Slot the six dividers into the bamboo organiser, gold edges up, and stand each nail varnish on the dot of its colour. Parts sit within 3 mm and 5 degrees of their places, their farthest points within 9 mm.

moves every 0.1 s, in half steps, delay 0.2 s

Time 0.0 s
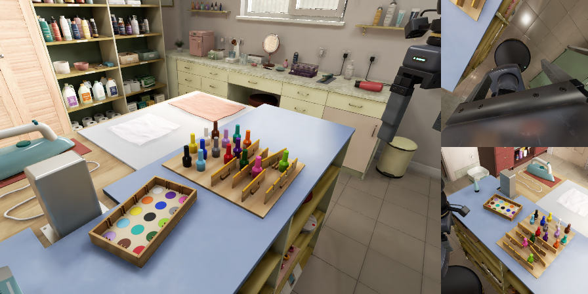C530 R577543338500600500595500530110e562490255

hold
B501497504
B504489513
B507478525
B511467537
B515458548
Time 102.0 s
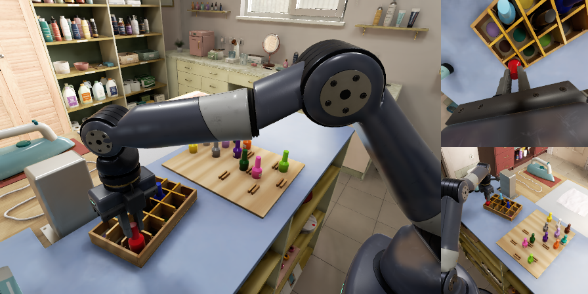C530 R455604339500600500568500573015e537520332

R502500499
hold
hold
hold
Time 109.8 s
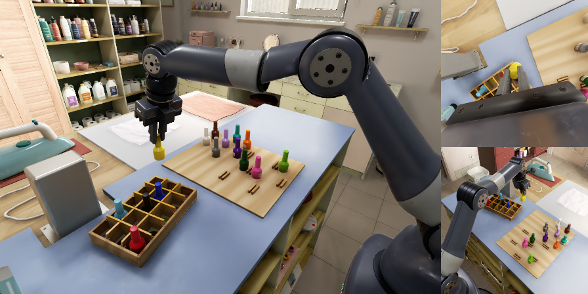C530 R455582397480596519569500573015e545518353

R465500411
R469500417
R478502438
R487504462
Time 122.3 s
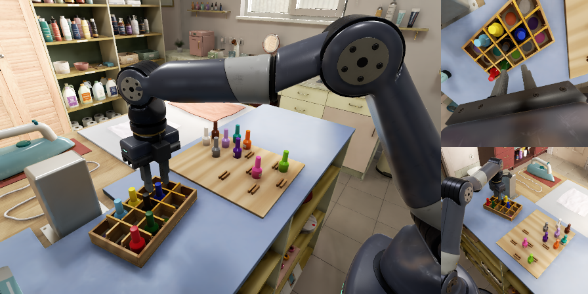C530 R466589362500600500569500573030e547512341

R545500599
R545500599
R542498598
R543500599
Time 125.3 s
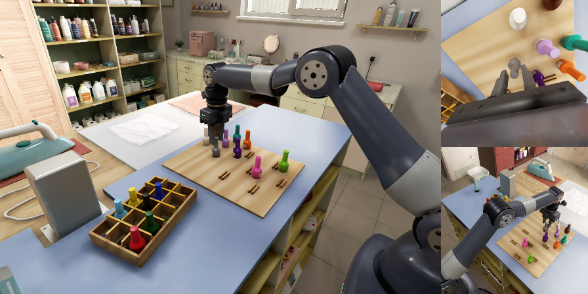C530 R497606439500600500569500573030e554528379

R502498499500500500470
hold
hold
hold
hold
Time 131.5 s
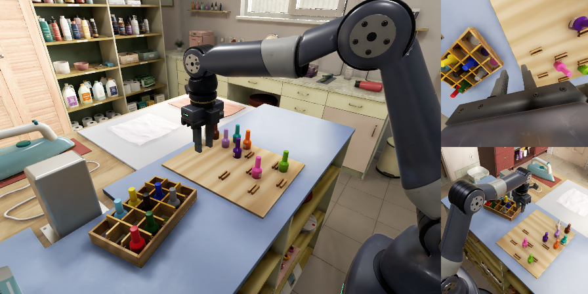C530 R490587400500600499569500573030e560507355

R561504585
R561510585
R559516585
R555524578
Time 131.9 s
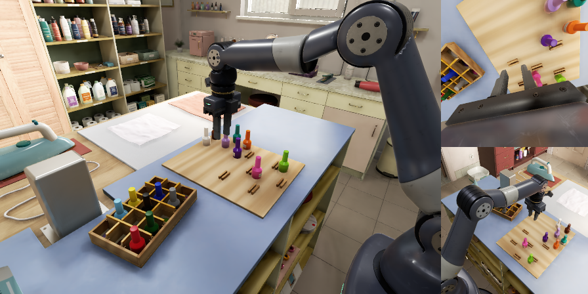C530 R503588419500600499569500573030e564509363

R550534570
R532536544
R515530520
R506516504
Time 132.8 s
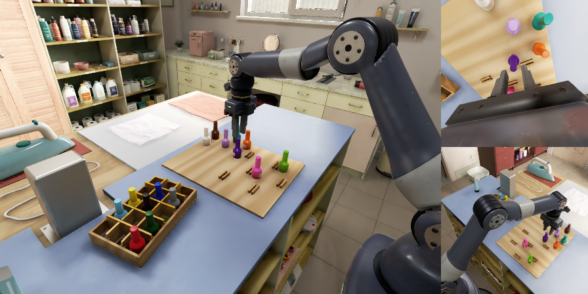C530 R517598439500600500569500573030e567515375

R501498497
R501498496
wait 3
R500516500501500502500
R499532498
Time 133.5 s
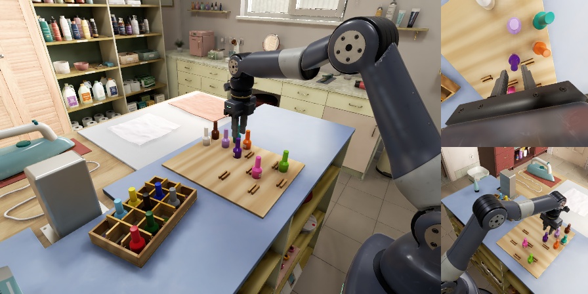C530 R517598439500600500569500573030e567514375

R501538497
R502532499
R502520499
hold
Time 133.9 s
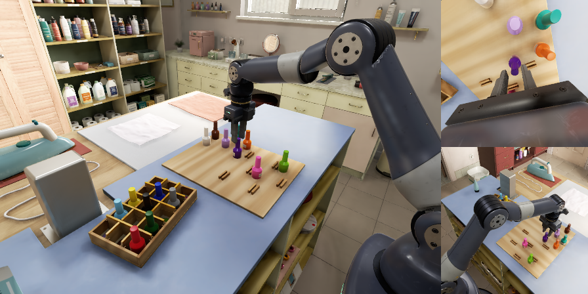C530 R517603439500600500569500573030e566515376

hold
R502498499500500500470
R502498499
hold
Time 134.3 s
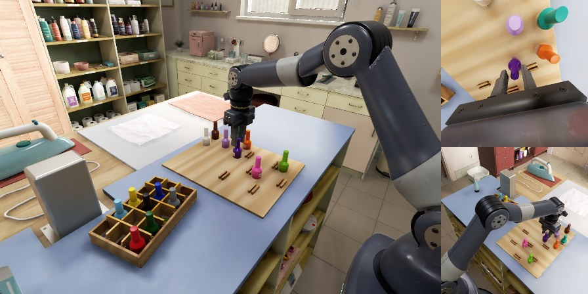C530 R517606439500600500569500573030e566516376

hold
hold
hold
R502482499
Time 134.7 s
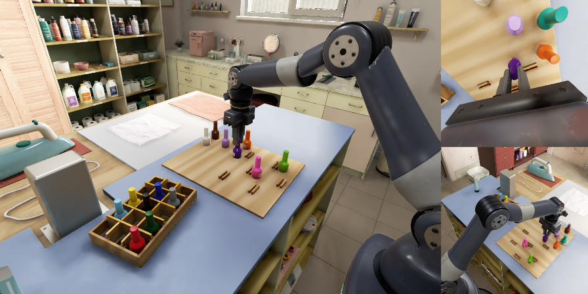C530 R517606439500600500569500573015e566516377

R499464496
R491438486
R479422476
R462424458
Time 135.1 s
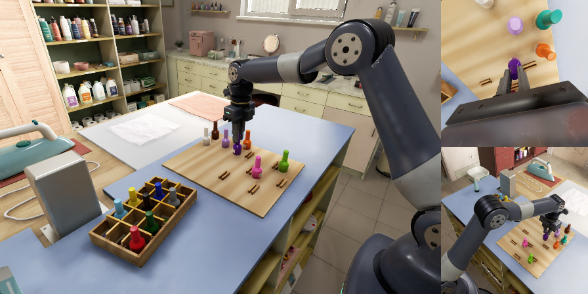C530 R516601438500600500569500573015e566515376

R448438442
R436456431
R432470426
R430482425
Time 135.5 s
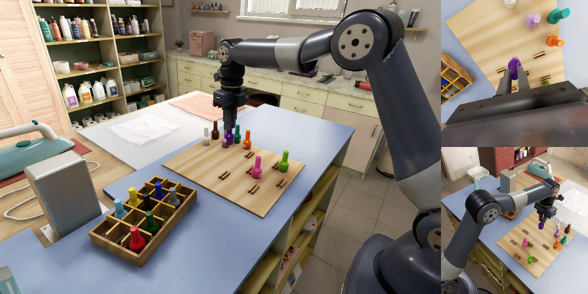C530 R506586428500600500569500573015e565511369

R430490427
R430496425
R429498423
R429498423
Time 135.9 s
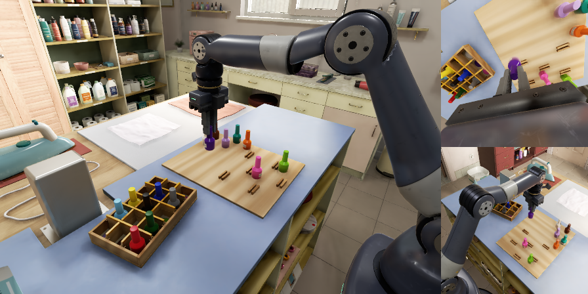C530 R490583412500600500569500573015e559511362

R430498425
R433502428
R436502431
R453504451
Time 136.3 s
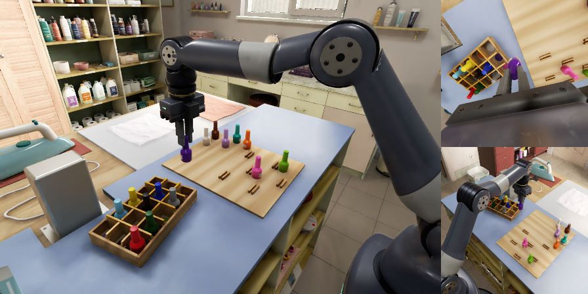C530 R474583395500600500569500573015e550515356

R472504469
R491502486
hold
R503498501
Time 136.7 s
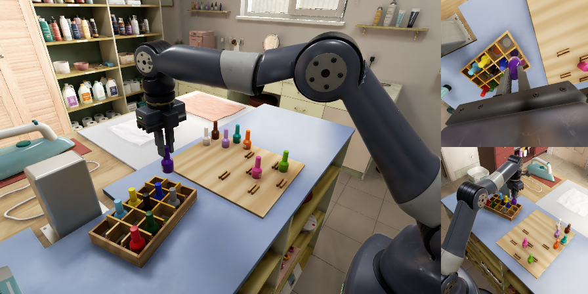C530 R465584385500600500569500573015e543520352

hold
R503500501
R504514501501500502500
R504534501
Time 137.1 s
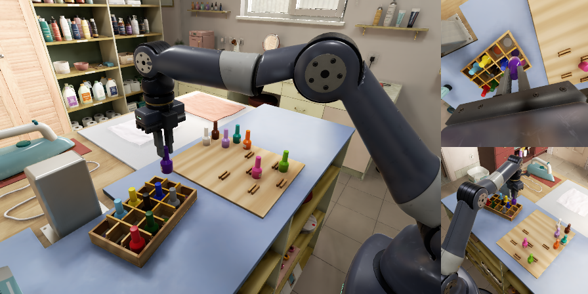C530 R465585385500600500569500573015e543520352

R504558501
R503576501
R503572501
R504552499
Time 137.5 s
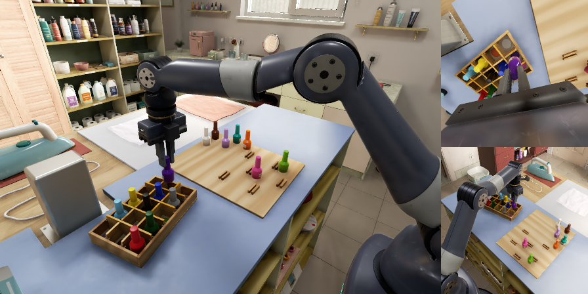C530 R465595386499600500569501573015e543520352

R504534499
R502520499501500502515
R503508501
hold
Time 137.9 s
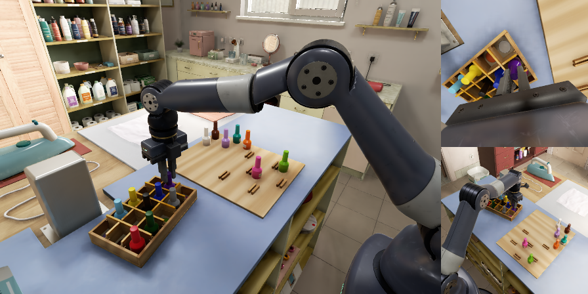C530 R465606386499600500569501573016e541523353

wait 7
R504498501
hold
hold
hold
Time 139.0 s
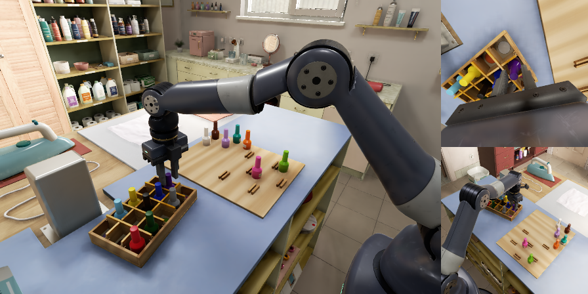C530 R465606386499600500569501573030e541523353

R502480499
R503460503
R507438514
R513428531
R522442562503500503500
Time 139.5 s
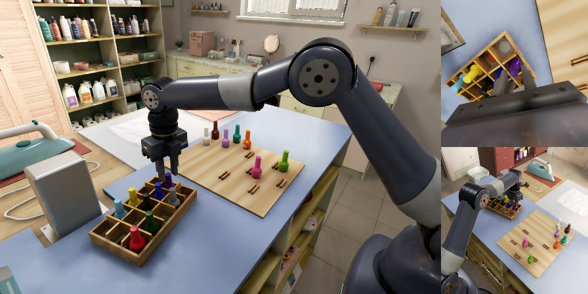C530 R465602386498600500569501573030e542521353

R531466589507500508500
R534484605510500511500
R534494605510500511500
R532498605512500511500
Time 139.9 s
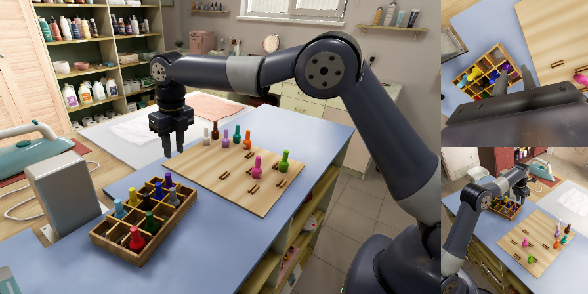C530 R469591399495600503569501573030e546519357

R533498607512500511500
R533500607513500513500
R532500605513502514500
R533500607513502514500
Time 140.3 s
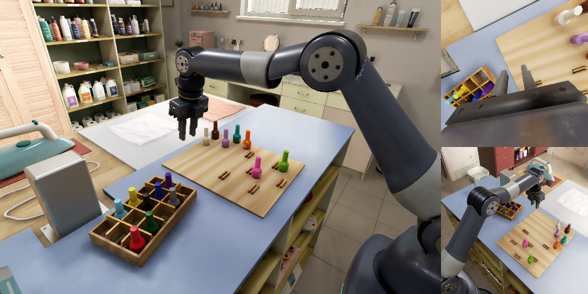C530 R476590422487599511568501573030e551520366

R532504605513500513500
R533514601511500509500
R530520591508500506500
R522524564
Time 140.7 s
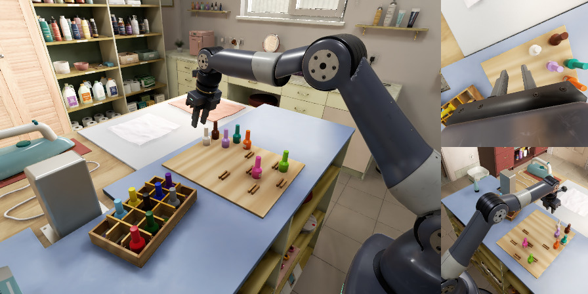C530 R483591446478595520569501573030e556523375

R514524533501500502500
R506514511
hold
hold
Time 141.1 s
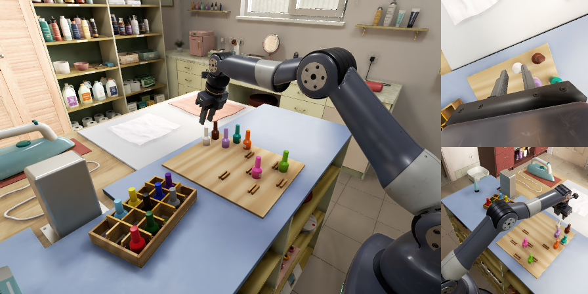C530 R487596461475594523569500573030e557530383

hold
hold
hold
R501498497
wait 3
R501508497
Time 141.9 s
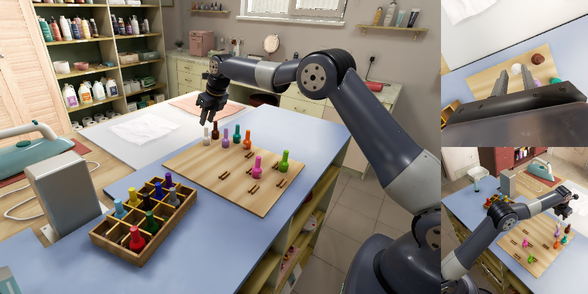C530 R487597461475594523569500573030e557530383

R501518497
R499530498
R500536500
R502532499
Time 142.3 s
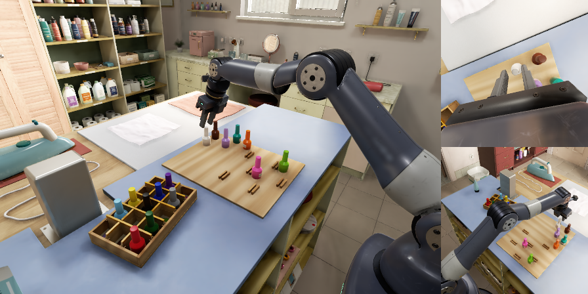C530 R487600461475594523569500573030e556530383

R504520499
R502508499
hold
hold
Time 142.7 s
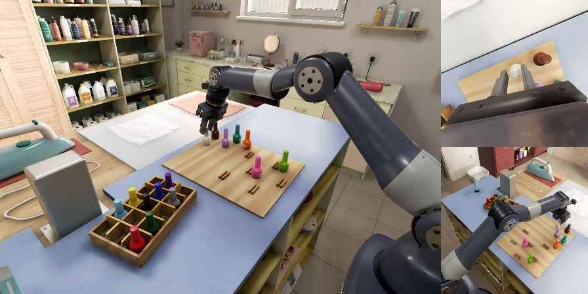C530 R487606461475594523569500573030e556532384

R501498497500500500470
hold
hold
hold
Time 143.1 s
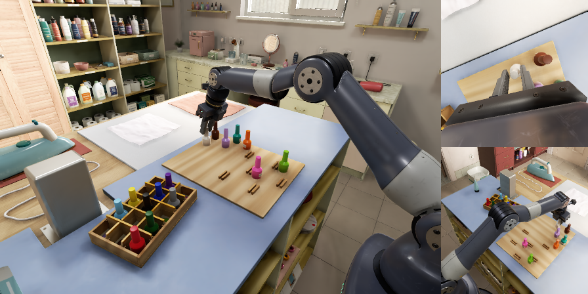C530 R487606461475594523569500573021e556532384

hold
hold
R502482499
R501462497
R496434482
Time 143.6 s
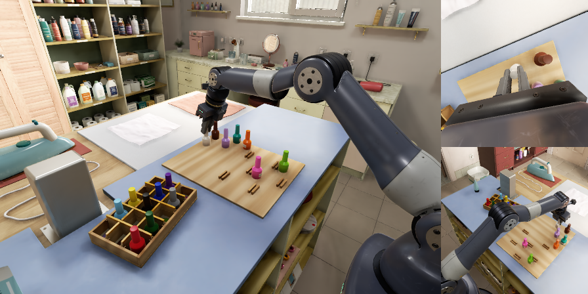C530 R487606461475594523569500573015e555532384

R488420464
R475424441
R464440421
R458458411
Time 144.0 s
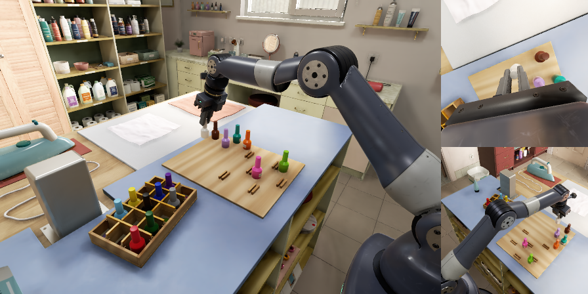C530 R485594457475594523569500573015e556527381

R459472406
R458484402
R456490403
R455494401
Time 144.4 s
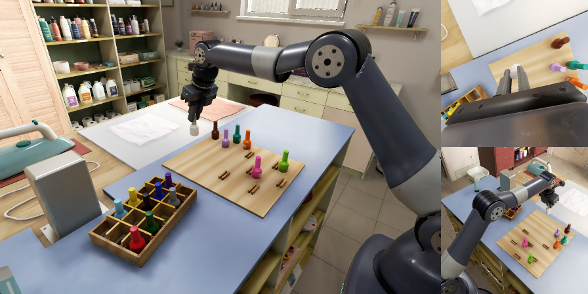C530 R476584438475594523569500573015e555519369

R455498401
R458500404
R457498405
R458498404
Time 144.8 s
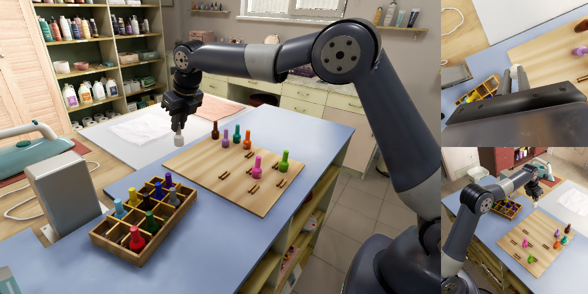C530 R466583417475594523569500573015e552514359

R461502412
R471504434
R484504459
R494502483
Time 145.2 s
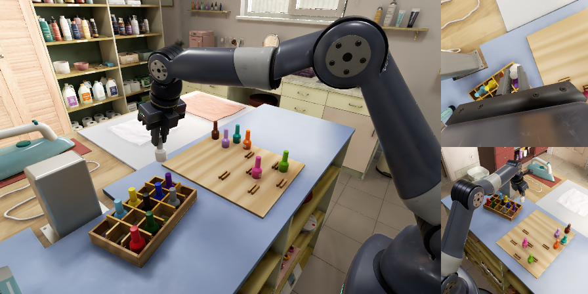C530 R456583396475594523569500573015e548514350

R501498496
hold
hold
hold
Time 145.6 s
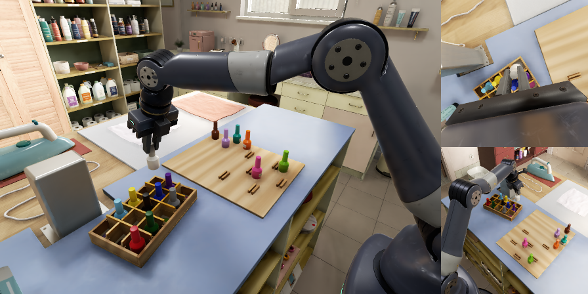C530 R454585391475594523569500573015e547514348

hold
R504498501
R505498502
hold
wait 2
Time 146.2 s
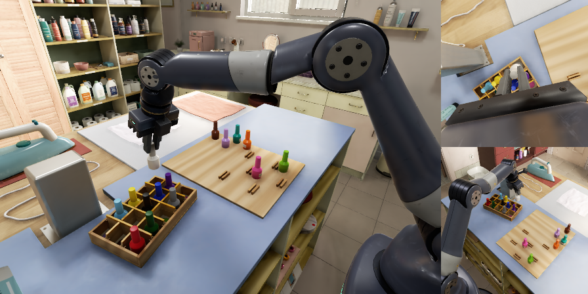C530 R454584391475594523569500573015e547514348

R504514499501500502500
R504534499
R502560499
R502576499503500501500
R502570499
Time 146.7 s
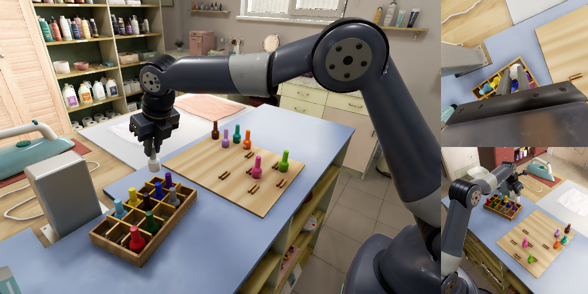C530 R454588391474594523569501573015e547514348

R504552499500500500500
R504534501
R504520501500500500515
R504508501
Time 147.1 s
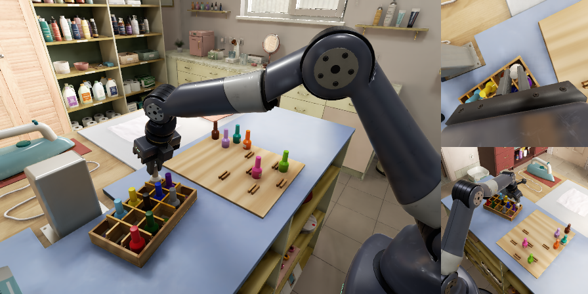C530 R454603391474594524569500573015e544518349

hold
hold
hold
hold
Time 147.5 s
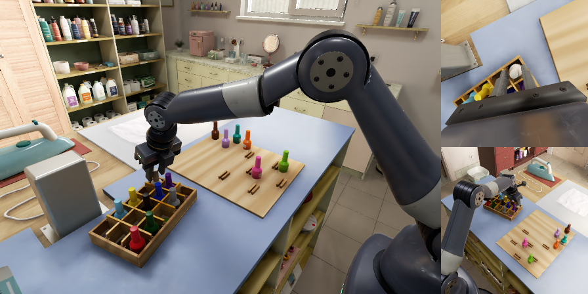C530 R454606391474594524569500573030e543518349

R502482499
R503462501
R513436513
R524422528
R542426547497500499500
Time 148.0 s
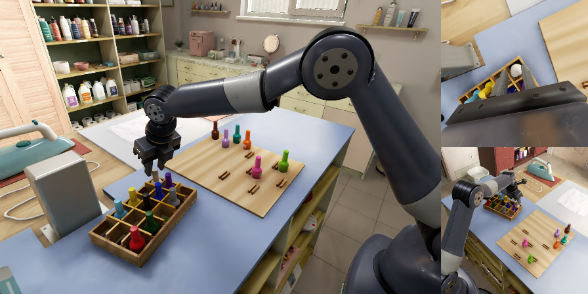C530 R454601391474594524568500573030e544517349

R556446565497500497500
R565470577497500497500
R567486583496500495500
R569496584496500495500
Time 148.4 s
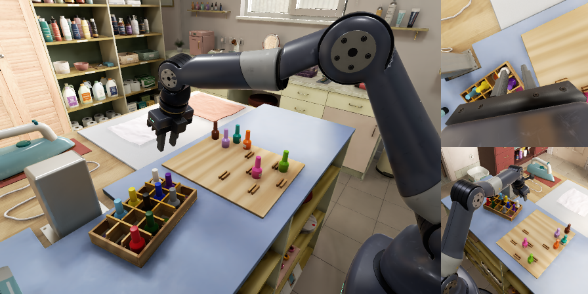C530 R464587403476594523568500573030e551512352

R569500584496500495500
R569500582494500496500
R569500582496500495500
R569502582496500495500
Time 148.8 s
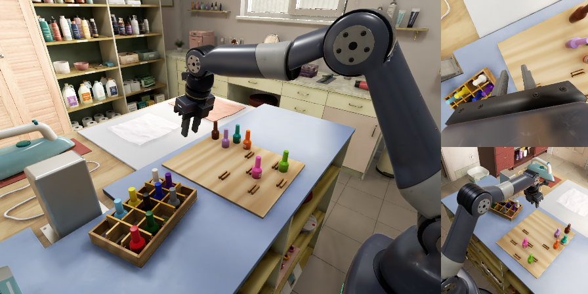C530 R478587422479596519568500573030e557511360

R569504582496500495500
R567510583496502495500
R567514583496502495500
R562524576497500497500
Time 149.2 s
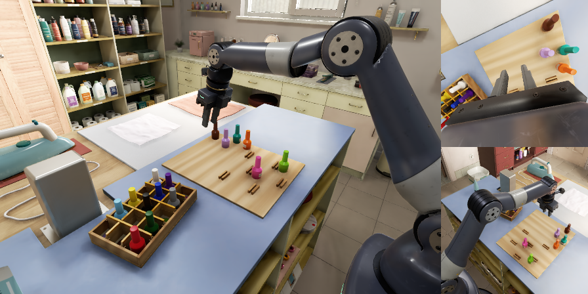C530 R493588440483597516568500573030e561514369

R557534567
R538536544
R517530519
R506516504
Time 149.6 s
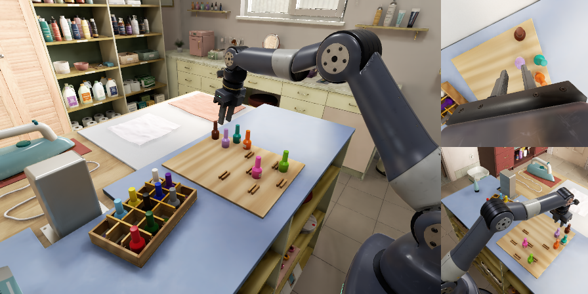C530 R506594456484598514569501573030e564520380

hold
hold
hold
hold
hold
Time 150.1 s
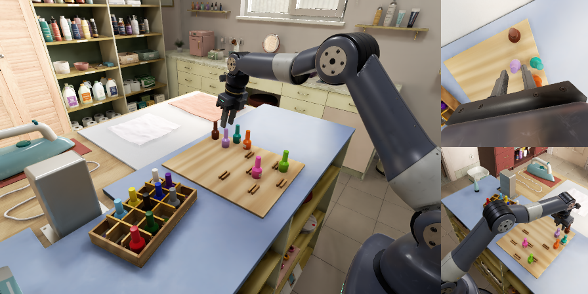C530 R507597458485598514569500573030e565522382

R499500496
hold
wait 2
R502506499
R499514498499500498500
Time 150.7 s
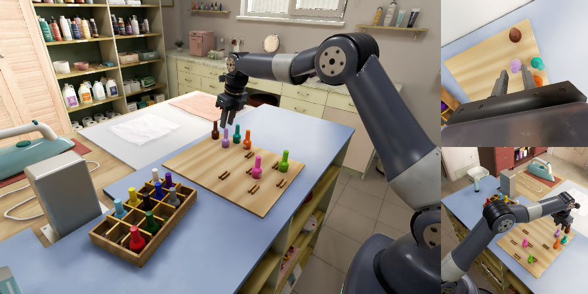C530 R506598457485598514569500573030e565522382

R499526498
R502534499
R502530499
R502518499
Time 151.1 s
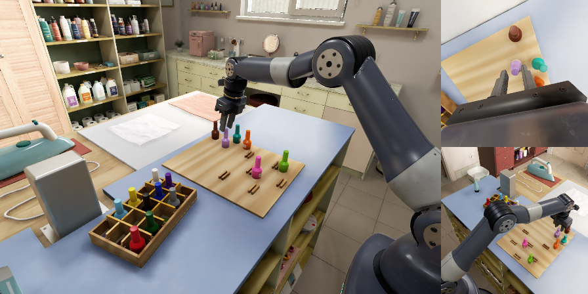C530 R506602457486598514569500573030e564523383

R501508497
hold
hold
R502498499500500500470
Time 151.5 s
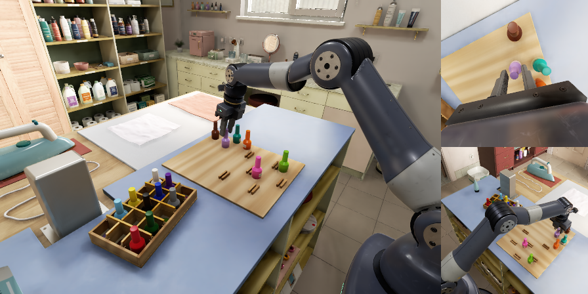C530 R506606457485598514569500573030e563524383

hold
hold
hold
hold
hold
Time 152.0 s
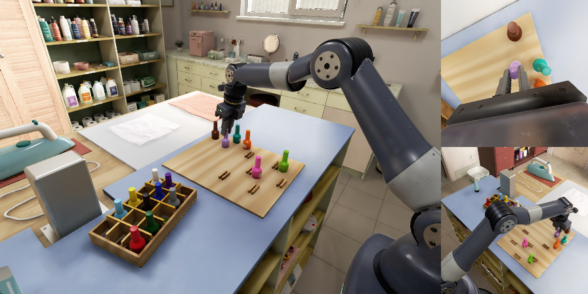C530 R506606457486598514569500573016e563524383

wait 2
R501482497
R498462494
R486438477
R474426456
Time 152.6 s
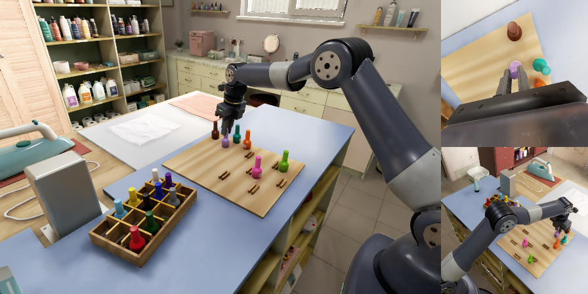C530 R506605457486598514569500573015e563524383

R461432435
R450448422
R445462413
R443472410
